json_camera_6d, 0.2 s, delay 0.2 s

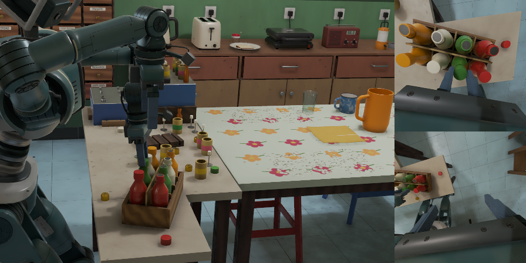R -109 -39 1259, -5 94 35, 20 35 -91, 110. L -162 85 1671, 7 94 33, -13 34 -93, 29. Base. Camera 838, 5 -94 -35
{"right": {"position": [-0.109, -0.039, 1.259], "rotation": [0.979, -0.024, 0.202, 0.197, 0.353, -0.915], "gripper": 0.110}, "left": {"position": [-0.162, 0.085, 1.671], "rotation": [0.989, -0.018, -0.145, -0.131, 0.341, -0.931], "gripper": 0.029}, "base": [0.000, 0.000, 0.000]}

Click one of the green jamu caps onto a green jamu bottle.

{"right": {"position": [-0.108, -0.039, 1.259], "rotation": [0.979, -0.024, 0.202, 0.197, 0.353, -0.915], "gripper": 0.110}, "left": {"position": [-0.162, 0.094, 1.675], "rotation": [0.989, -0.018, -0.145, -0.130, 0.341, -0.931], "gripper": 0.000}, "base": [0.000, 0.000, 0.000]}
